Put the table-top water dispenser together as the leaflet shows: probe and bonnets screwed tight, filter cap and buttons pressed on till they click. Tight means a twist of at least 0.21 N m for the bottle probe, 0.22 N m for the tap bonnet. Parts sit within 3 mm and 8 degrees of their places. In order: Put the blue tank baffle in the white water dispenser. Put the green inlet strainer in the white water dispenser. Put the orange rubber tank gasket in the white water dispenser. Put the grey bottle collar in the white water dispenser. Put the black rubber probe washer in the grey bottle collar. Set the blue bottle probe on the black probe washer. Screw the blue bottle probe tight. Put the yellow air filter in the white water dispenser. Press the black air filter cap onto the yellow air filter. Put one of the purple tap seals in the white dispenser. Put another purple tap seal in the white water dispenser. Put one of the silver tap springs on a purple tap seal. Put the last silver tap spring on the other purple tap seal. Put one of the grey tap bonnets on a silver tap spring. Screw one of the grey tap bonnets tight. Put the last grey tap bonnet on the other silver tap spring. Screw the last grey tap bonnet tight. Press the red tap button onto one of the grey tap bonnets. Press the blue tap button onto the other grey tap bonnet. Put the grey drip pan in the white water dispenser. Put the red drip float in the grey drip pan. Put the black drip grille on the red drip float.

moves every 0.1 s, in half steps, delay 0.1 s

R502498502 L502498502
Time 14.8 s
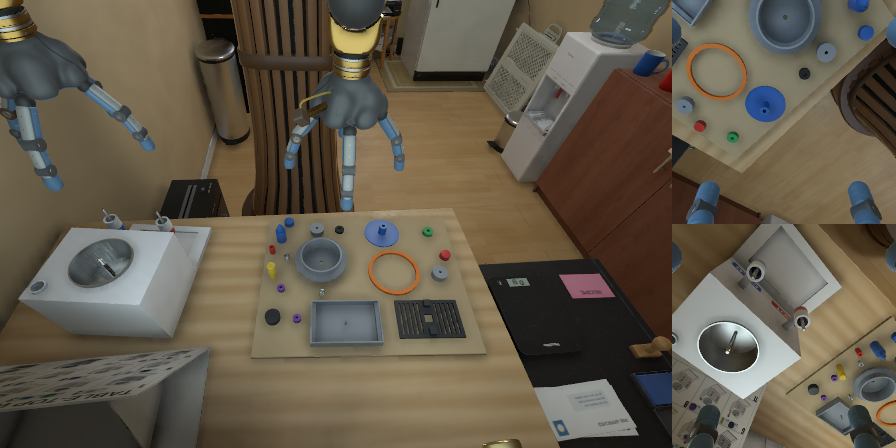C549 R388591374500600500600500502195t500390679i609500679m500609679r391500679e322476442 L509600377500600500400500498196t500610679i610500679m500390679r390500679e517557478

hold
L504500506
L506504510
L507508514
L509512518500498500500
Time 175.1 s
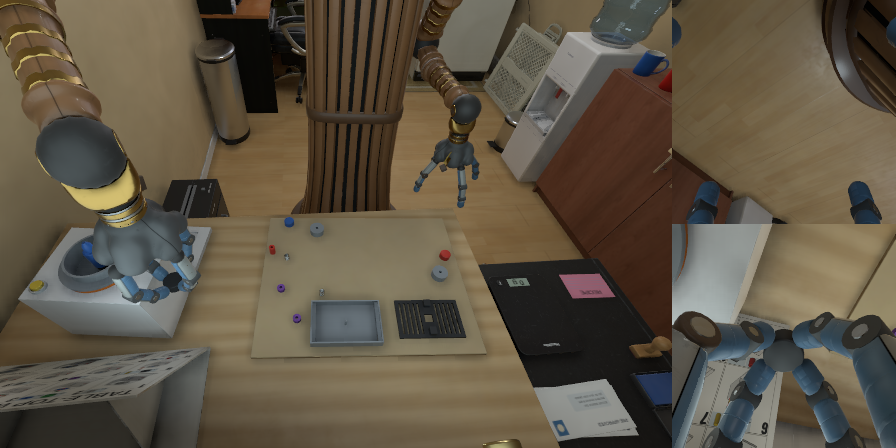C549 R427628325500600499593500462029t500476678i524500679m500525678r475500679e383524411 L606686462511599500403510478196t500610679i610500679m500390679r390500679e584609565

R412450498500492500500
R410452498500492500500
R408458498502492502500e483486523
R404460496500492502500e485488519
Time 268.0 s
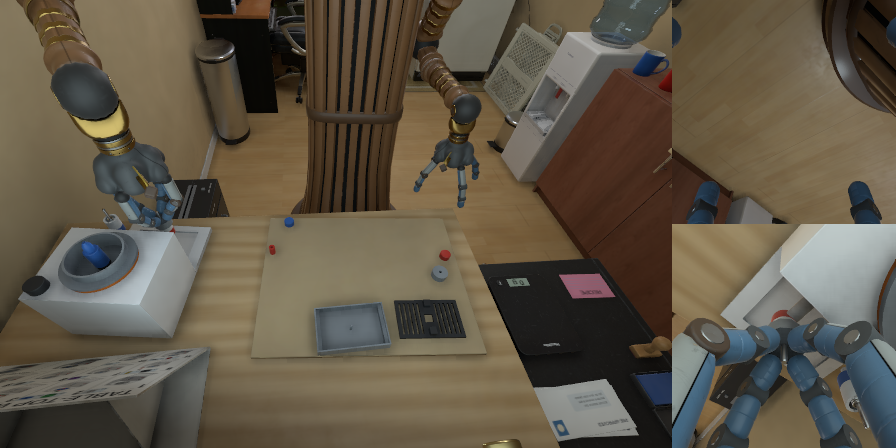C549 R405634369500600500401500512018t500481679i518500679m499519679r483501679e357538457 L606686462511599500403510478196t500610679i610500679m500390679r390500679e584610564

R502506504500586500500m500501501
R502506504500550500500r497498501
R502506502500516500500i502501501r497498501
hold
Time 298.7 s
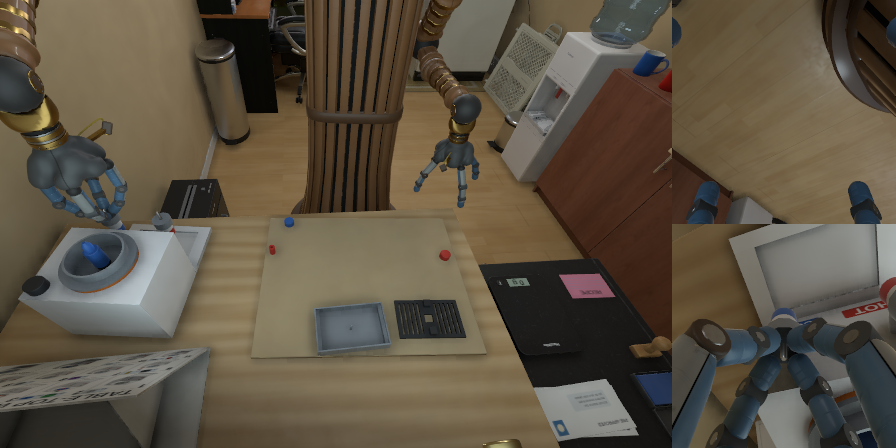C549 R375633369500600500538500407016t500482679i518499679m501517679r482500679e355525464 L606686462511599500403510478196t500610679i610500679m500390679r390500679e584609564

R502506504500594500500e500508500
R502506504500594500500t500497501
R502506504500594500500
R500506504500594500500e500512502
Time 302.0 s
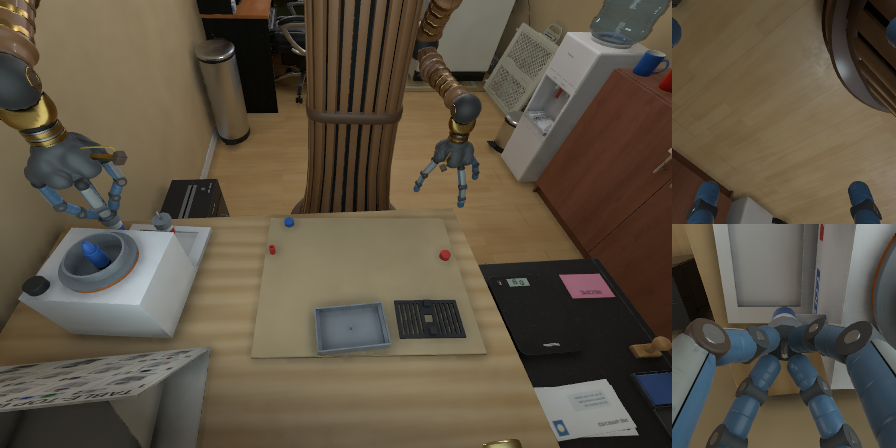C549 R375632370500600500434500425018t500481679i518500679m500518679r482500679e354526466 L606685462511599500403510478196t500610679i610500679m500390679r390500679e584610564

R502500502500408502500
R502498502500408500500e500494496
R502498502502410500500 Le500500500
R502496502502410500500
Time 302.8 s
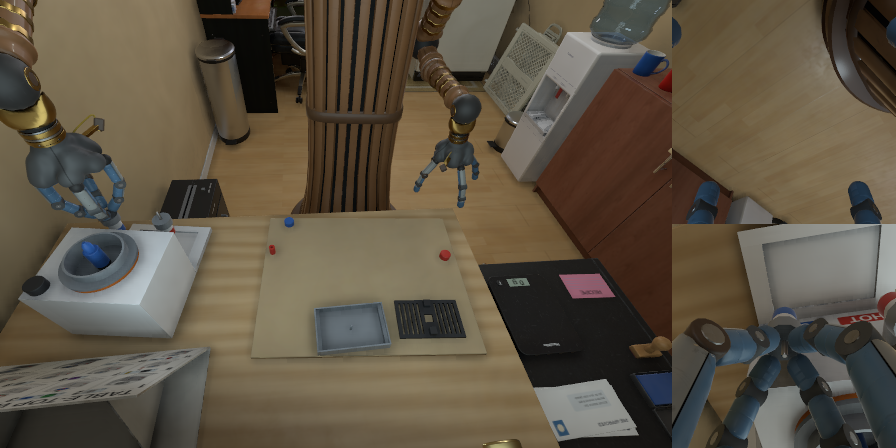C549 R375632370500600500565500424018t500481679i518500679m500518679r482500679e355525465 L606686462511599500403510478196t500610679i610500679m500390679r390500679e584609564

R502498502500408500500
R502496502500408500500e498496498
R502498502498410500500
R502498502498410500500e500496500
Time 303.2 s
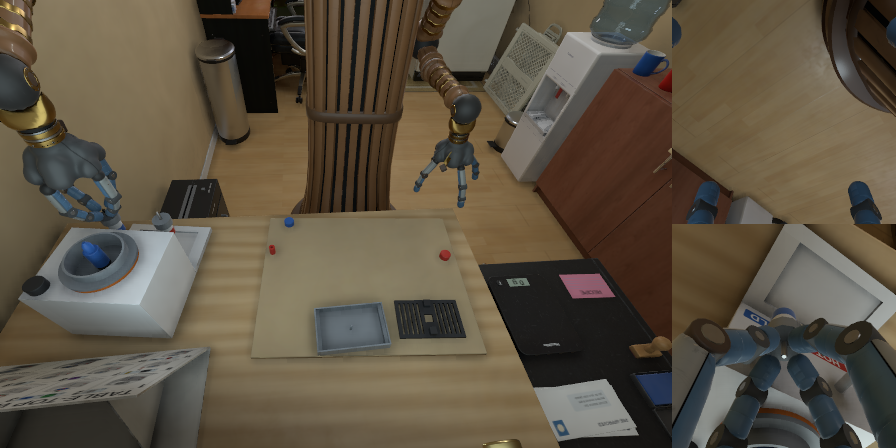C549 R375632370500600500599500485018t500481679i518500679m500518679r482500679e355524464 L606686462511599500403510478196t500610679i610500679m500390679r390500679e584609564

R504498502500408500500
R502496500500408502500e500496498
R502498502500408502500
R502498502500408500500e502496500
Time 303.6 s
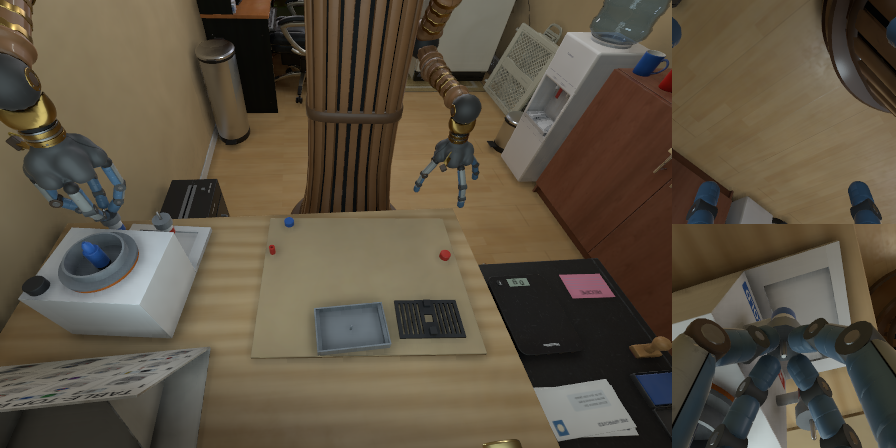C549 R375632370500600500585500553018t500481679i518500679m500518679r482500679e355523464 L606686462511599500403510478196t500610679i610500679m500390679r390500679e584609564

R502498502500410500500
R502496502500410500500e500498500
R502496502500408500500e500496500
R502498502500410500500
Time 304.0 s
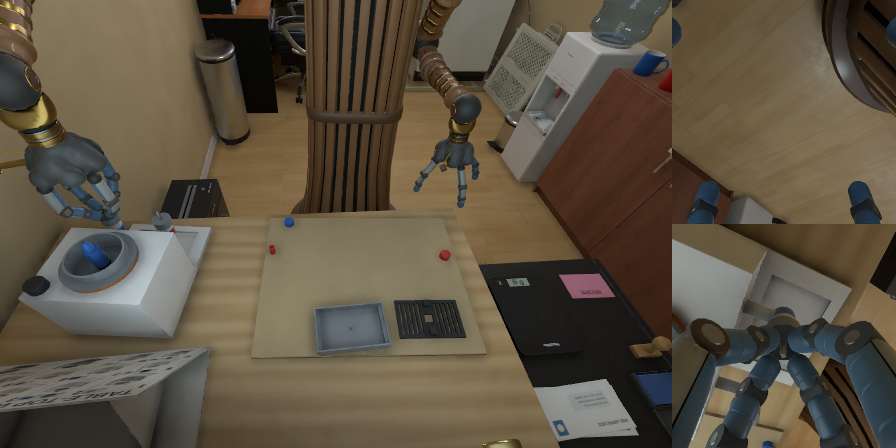C549 R375632370500600500530500596018t500481679i518500679m500518679r482500679e355523464 L606686462511599500403510478196t500610679i610500679m500390679r390500679e584609564

R502502502500440500500e500502500
R502506502500478500500
R502508502
R502508502500504500500
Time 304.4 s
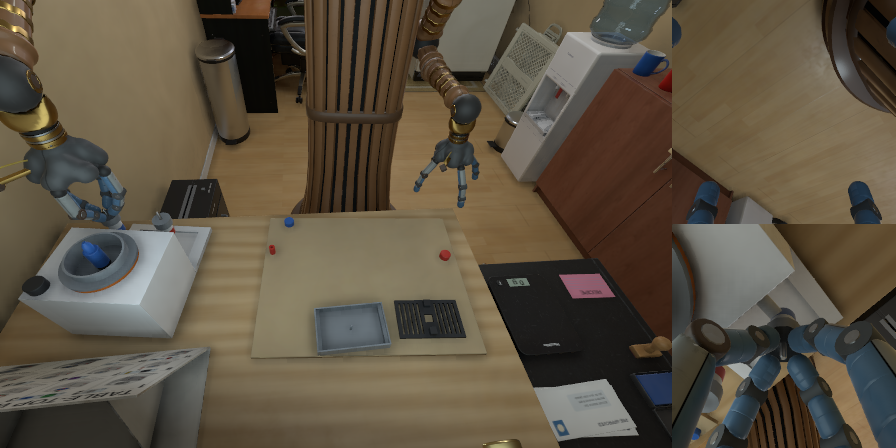C549 R375633370500600500494500600018t500481679i518500679m500518679r482500679e355523463 L606686462511599500403510478196t500610679i610500679m500390679r390500679e584609564

R502506502498534500500
R502506502498570500500r500499500e498506502
R500506502500588500500
R500506502500594500500e500506498
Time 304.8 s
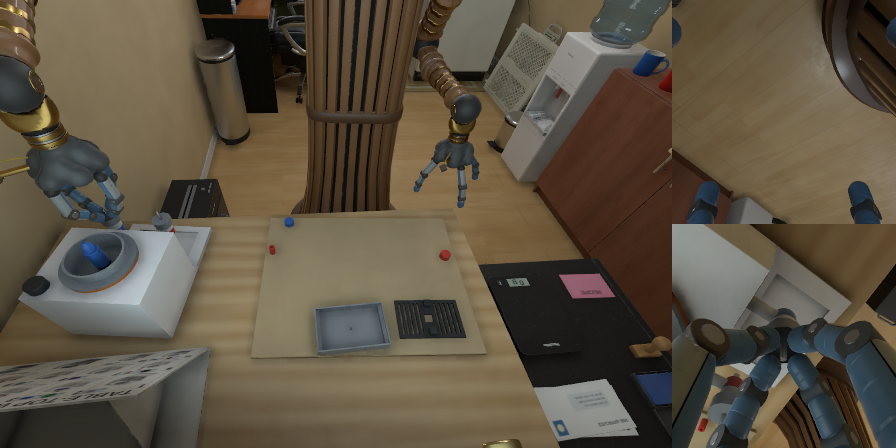C549 R375634370500600500528500596017t500481679i518500679m500518679r482501679e355523464 L606686462511599500403510478196t500610679i610500679m500390679r390500679e584609564

R502506502500596500500
R502506502500594500500m499501500e500508500
R502506502500594500500m499501500
R502506502500594500500e500510500
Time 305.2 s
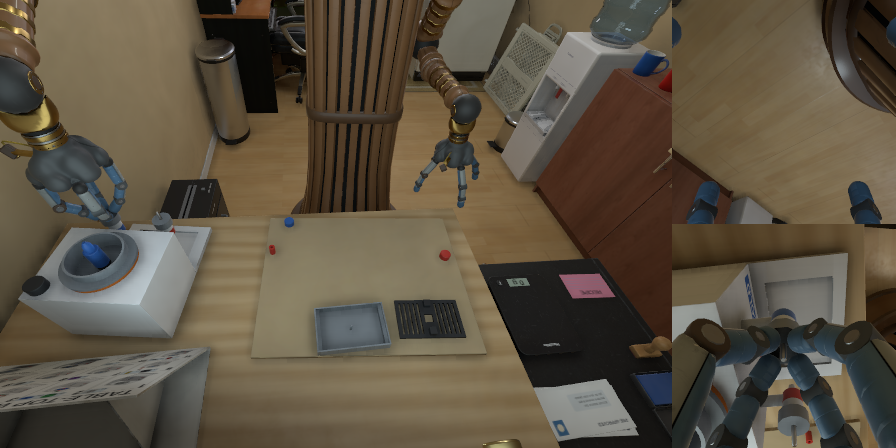C549 R375634370500600500584500554016t500482679i518500679m500518679r482500679e355524464 L606686462511599500403510478196t500610679i610500679m500390679r390500679e584609564

R502506502500594500500
R502506502500594500500e500508500
R502506502500594500500r499498500
R500506502500594500500
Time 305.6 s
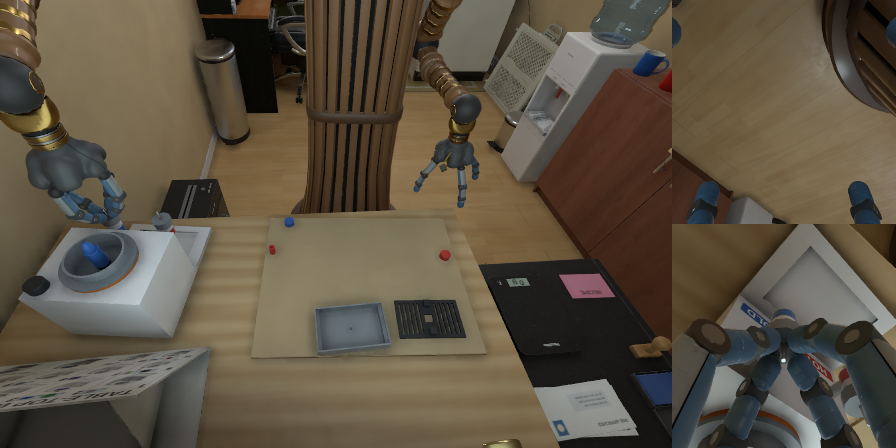C549 R375634370500600500599500485017t500482679i518500679m500518679r482501679e355525464 L606686462511599500403510478196t500610679i610500679m500390679r390500679e584610564

R500506502500594500500e500508500
R502506502500594500500
R502506502500594500500i501500501e500510502
R500506502500594500500r500500501
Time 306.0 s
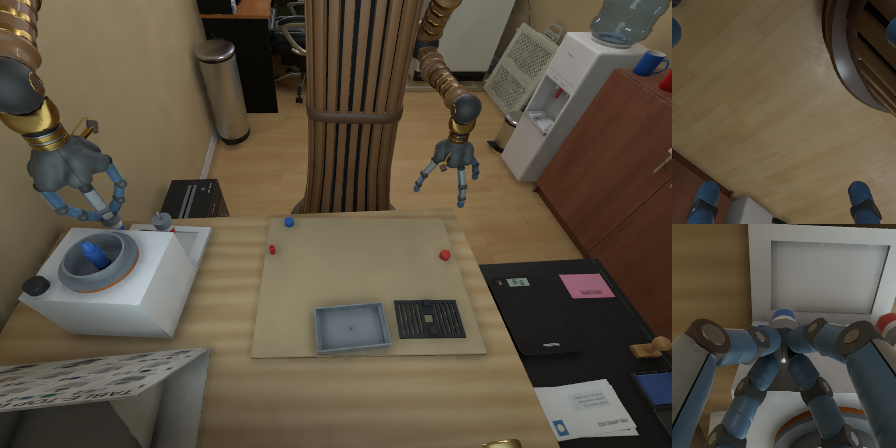C549 R375634370500600500565500424016t500482678i518500679m500518678r482499678e355527464 L606686462511599500403510478196t500610679i610500679m500390679r390500679e584609564

R500506502500594500500t500499501m499501501e500510502
R502506504500594500500r500501501
R502506504500594500500
R502506502500594500500e500512502
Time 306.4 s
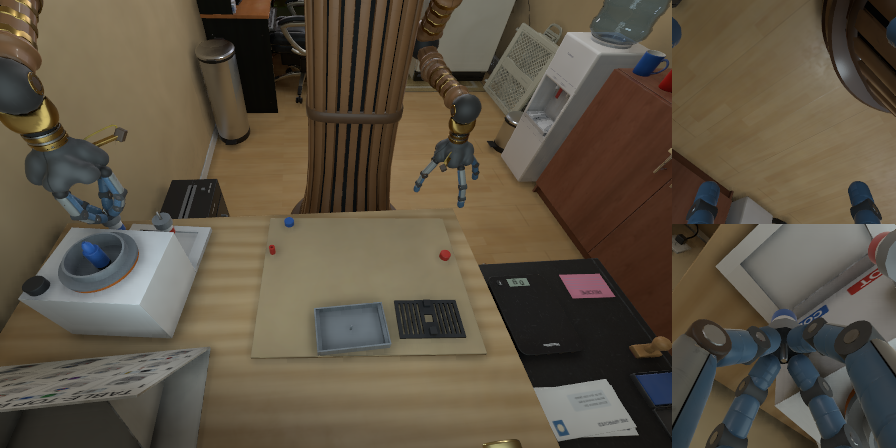C549 R375634370500600500500500400016t500482679i518499679m500518679r482500679e355528465 L606686462511599500403510478196t500610679i610500679m500390679r390500679e584609564

R502506502500596500500r499500501
R502506502500596500500e500512504
R502506502500594500500
R502506504500594500500e500512504
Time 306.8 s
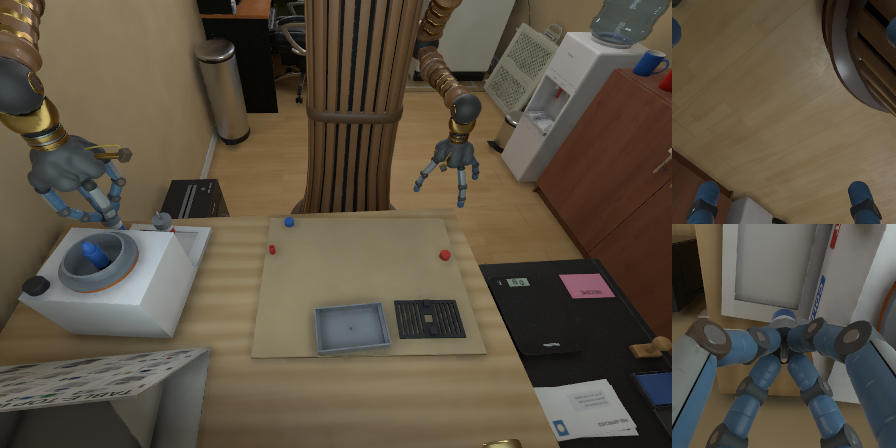C549 R375634369500600500434500425016t500482679i518499679m500518679r482500679e354530466 L606686462511599500403510478196t500610679i610500679m500390679r390500679e584609564

R502506504498594500500t500498501i502501501
R502506502500594500500r498500501e500514506
R500506502500594500500r498500500
R502506502500594500500i502502500e500514506
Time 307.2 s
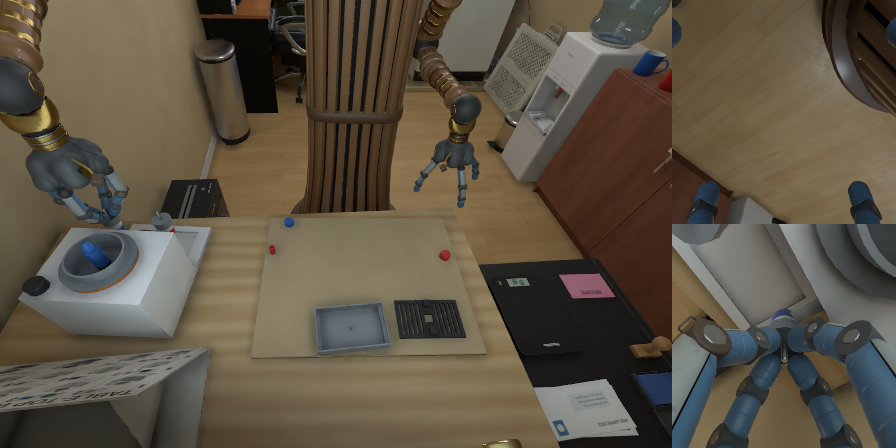C549 R375634370500600500401500487016t500482679i518499679m500518679r483500679e354532466 L606686462511599500403510478196t500610679i610500679m500390679r390500679e584609564

R502506502500594500500r497500500
R502506502500594500500r499500500
R502506502500594500500e502518502
R502506502500594502500i499500500r501500500
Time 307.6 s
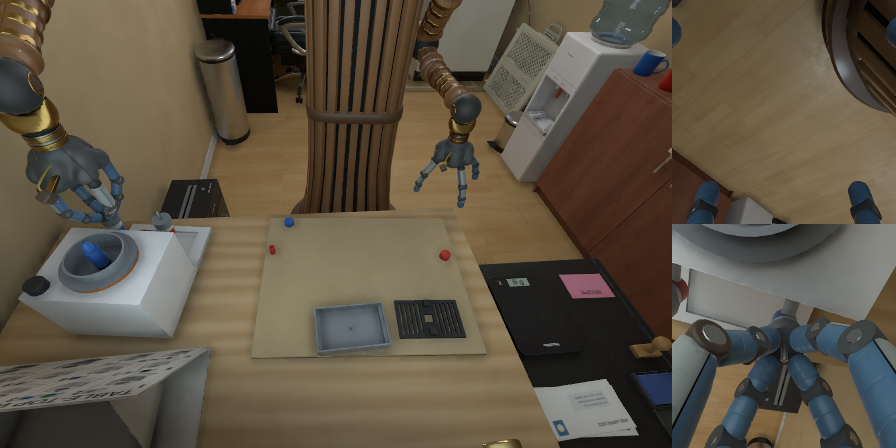C549 R375634370500600500417500555016t500482679i519501679m500518679r481500679e355536468 L606686462511599500403510478196t500610679i610500679m500390679r390500679e584610564

R500506502500570502500i499499500
R500506502500530500500
R500506504500508500500r501500500
hold
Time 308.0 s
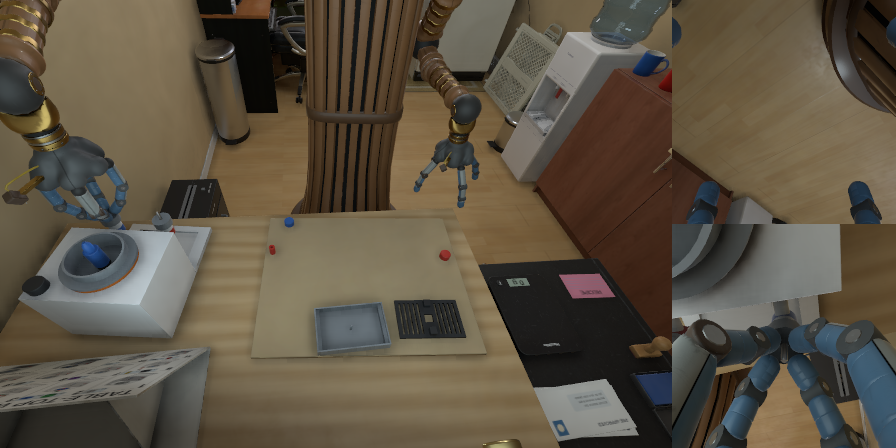C549 R375634369500600500444500583016t500482679i519500679m500518679r481500679e355538468 L606686462511599500403510478196t500610679i610500679m500390679r390500679e584609564

Rt500497501
R502500502m498502501e500494496
R502490502e498486500
R502486502500476500500t500499500e498486500
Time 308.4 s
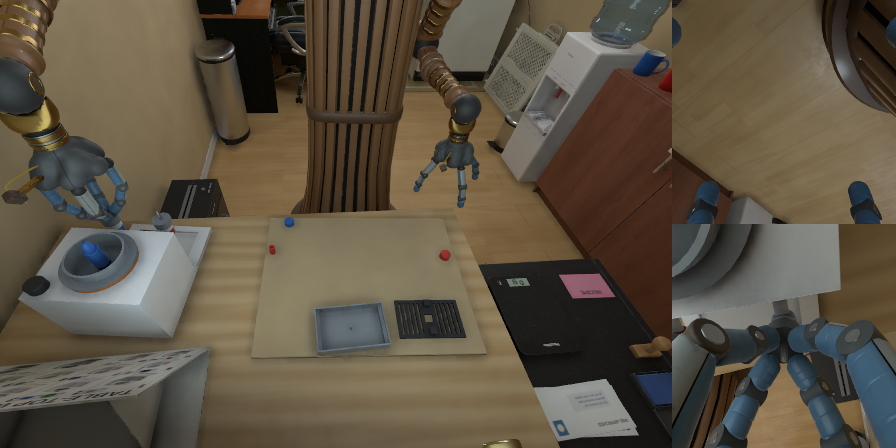C549 R375634370500600500445500583019t500480679i519500679m499519679r482500679e355538468 L606686462511599500403510478196t500610679i610500679m500390679r390500679e584609564

R502488502500436500500t500501499m501500499e498486500
R502494504500414500500t500502499m502499499e500490494
R502498502500410500500
R502498500500408500500e500490496
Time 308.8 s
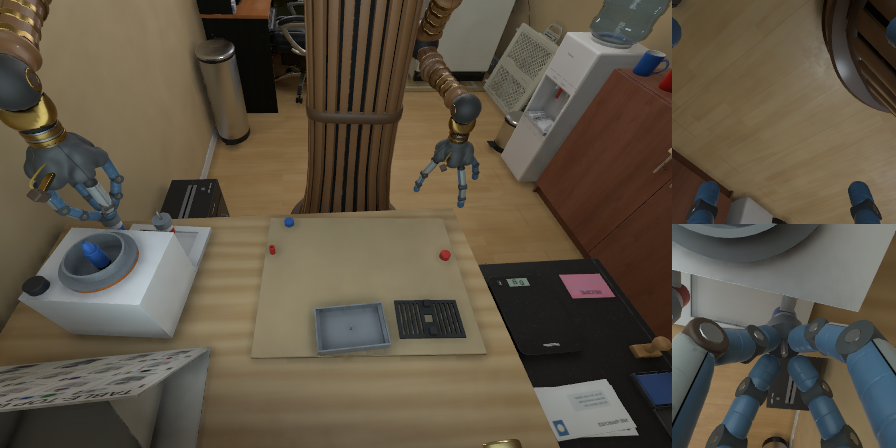C549 R375632370500600500412500547018t500481679i519500679m500519679r482500679e354535468 L606686462511599500403510478196t500610679i610500679m500390679r390500679e584610564

R502498502500408500500
R502496502500408500500e500488494
R502498502500408500500
R502498502500408500500e500490496
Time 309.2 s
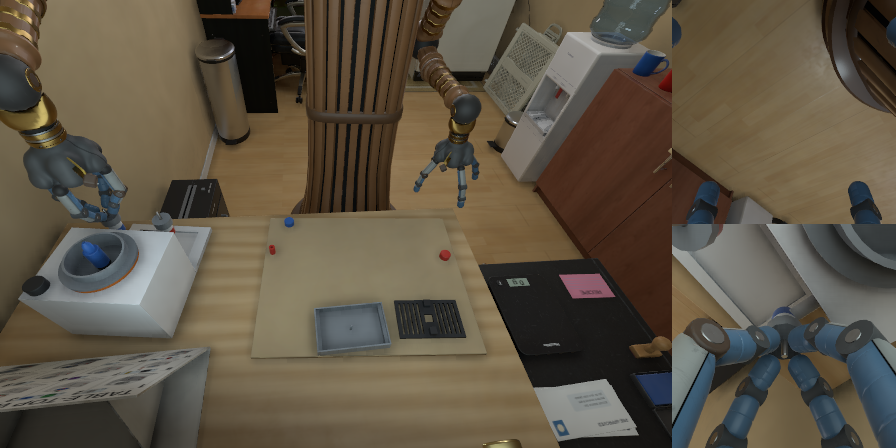C549 R375632370500600500403500478018t500482679i519500679m500519679r482500679e354532467 L606686462511599500403510478196t500610679i610500679m500390679r390500679e584609564

R502498502500408500500
R502496502500408500500e500490496
R502498502500410500500
R502498502500410500500e500490496
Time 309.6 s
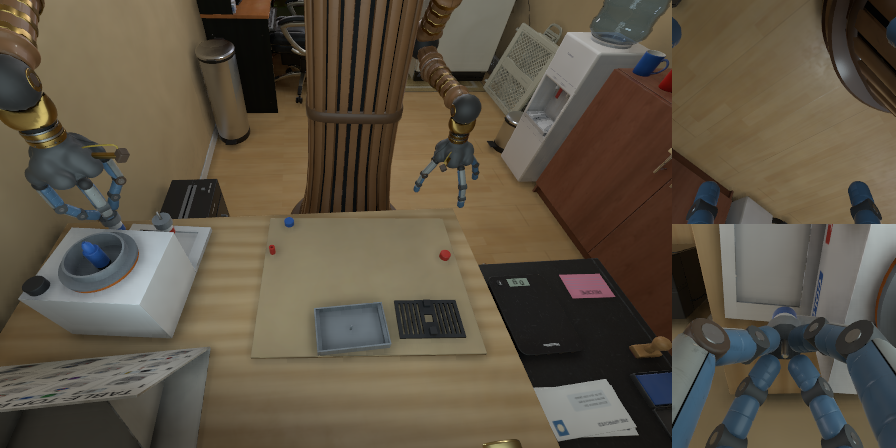C549 R375632370500600500441500419018t500482679i519500679m500519679r482500679e354530466 L606686462511599500403510478196t500610679i610500679m500390679r390500679e584609564

R502498502500408500500
R502496502500408500500e500492498
R502498502500408500500
R502498502500408500500e500490498
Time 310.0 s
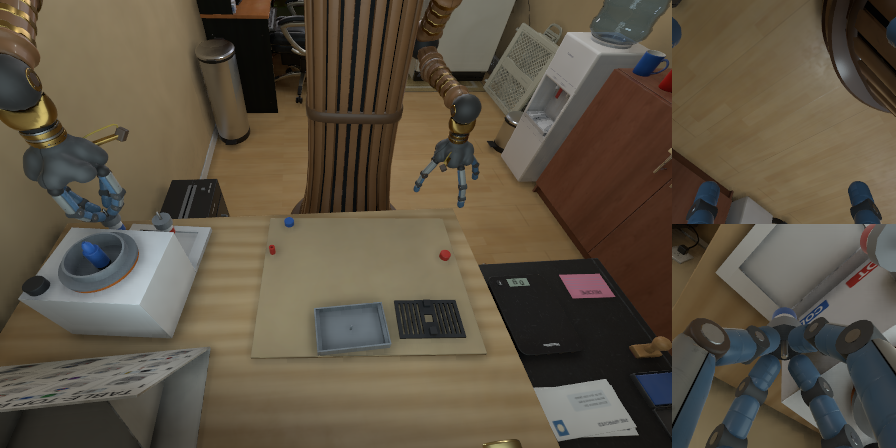C549 R375632370500600500508500400018t500482679i519500679m500519679r482500679e354528466 L606686462511599500403510478196t500610679i610500679m500390679r390500679e584609564

R502498502500408500500
R502496502500408500500
R502498502500410500500e500492498
R502498502500410502500
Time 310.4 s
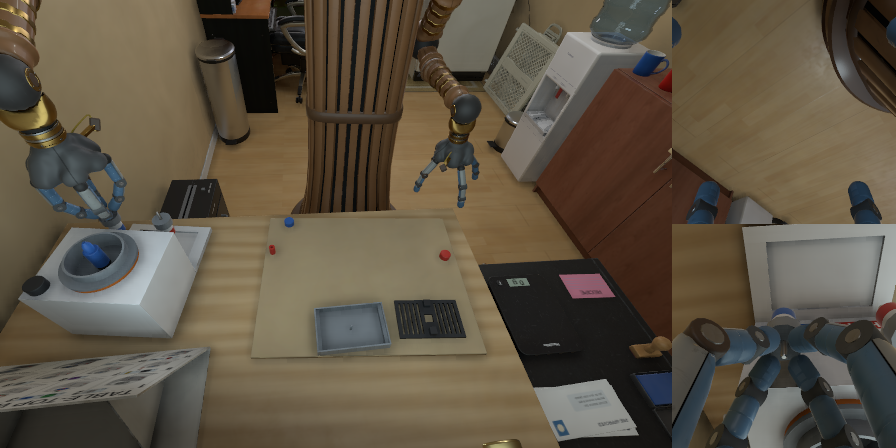C549 R375633370500600500572500430018t500482679i519500679m500519679r482500679e354527466 L606686462511599500403510478196t500610679i610500679m500390679r390500679e584609564

R502496502500408502500e500492498
R502496502500408500500
R502498502500408500500e500494500
R502498502500408500500
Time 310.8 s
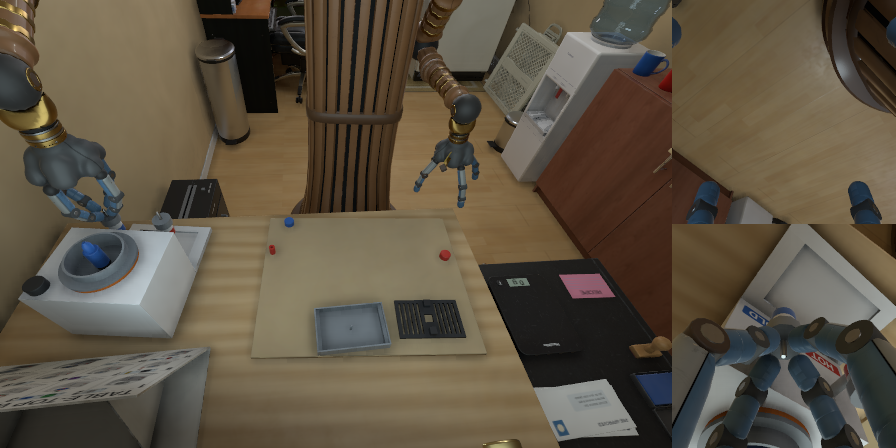C549 R375632370500600500600500494018t500482679i519500679m500519679r482500679e354526465 L606686462511599500403510478196t500610679i610500679m500390679r390500679e584610564

R502498502500408500500e500494500
R502498502500408500500
R502496502500408500500e500496498
R502498502500410500500
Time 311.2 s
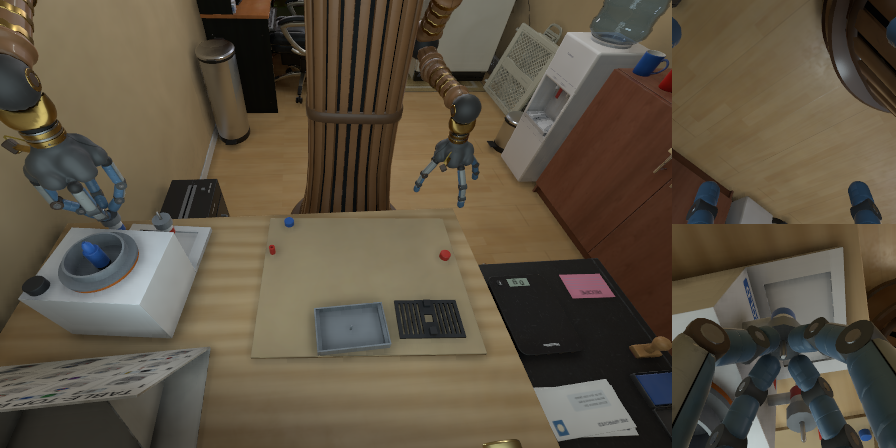C549 R375632370500600500579500561018t500482679i519500679m500519679r482500679e355524464 L606686462511599500403510478196t500610679i610500679m500390679r390500679e584610564

R502498502500410500500e500498498
R502498502500408500500
R502496500498408500500e500496500
R502500502498426500500
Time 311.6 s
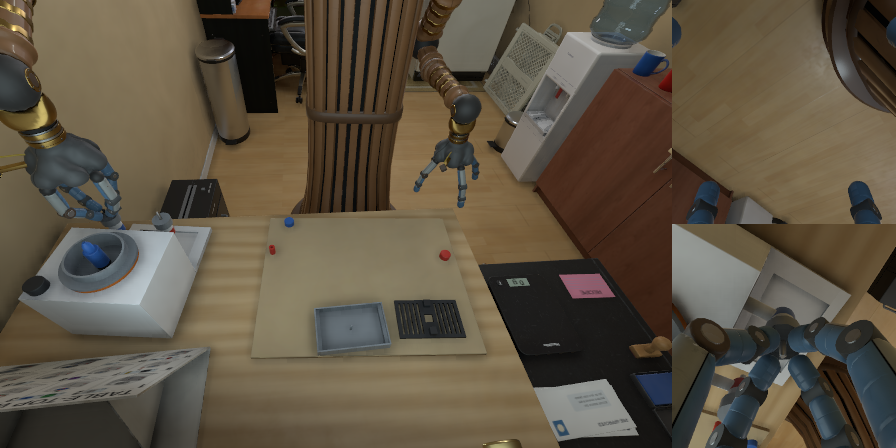C549 R375633370500600500520500598018t500482679i519500679m500519679r482500679e355524464 L606686462511599500403510478196t500610679i610500679m500390679r390500679e584609564

R502504502500464500500
R502508502500492500500
R502508502
R502508502500518500500
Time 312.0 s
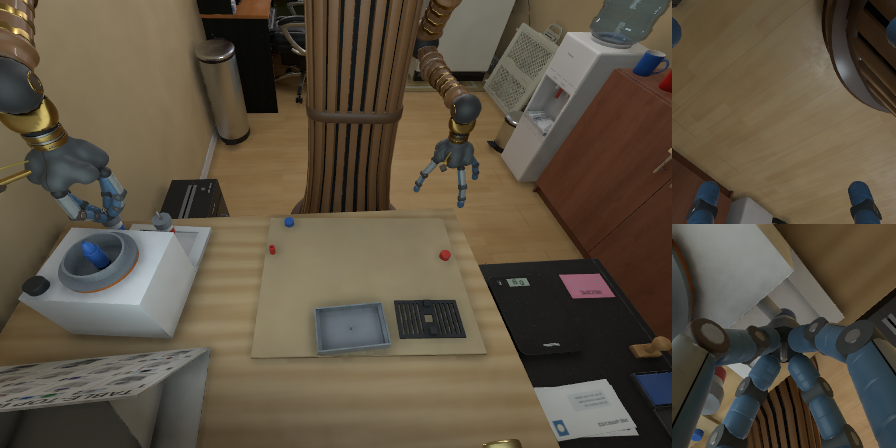C549 R375634370500600500495500600018t500482679i519500679m500519679r482500679e355524464 L606686462511599500403510478196t500610679i610500679m500390679r390500679e584609564

R502504502500556500500e500506500
R502504502500584500500
R502504502500592500500e500506500
R502504502500594500500m499500501
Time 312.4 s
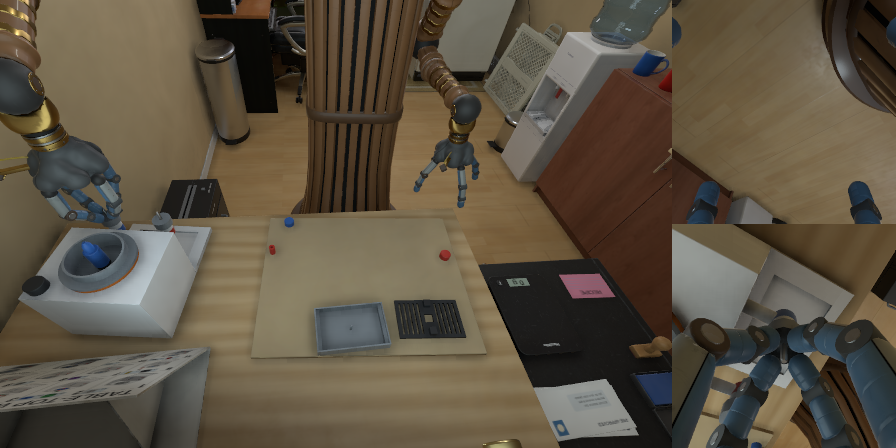C549 R375634370500600500539500592017t500481679i518499678m501518678r482501678e355525464 L606686462511599500403510478196t500610679i610500679m500390679r390500679e584609564

R502504502500594500500i500501501r499499501e500506500
R502504502500594500500m498500501
R502504502500594502500
R502504502500594500500e500510502
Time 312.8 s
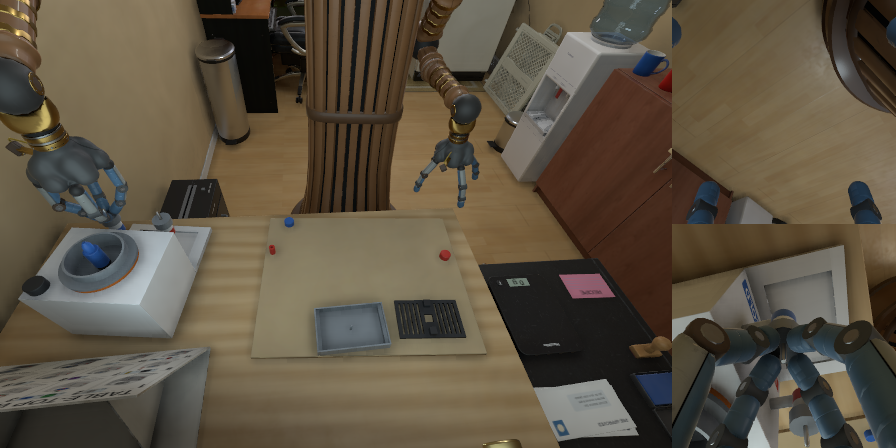C549 R375634370500600500590500544017t500481679i518499679m501518679r482500679e355526464 L606686462511599500403510478196t500610679i610500679m500390679r390500679e584610564

R500506502500594500500
R500506502500594500500i501502500r499499500e500506500
R500506502500594500500
R500506502500594500500
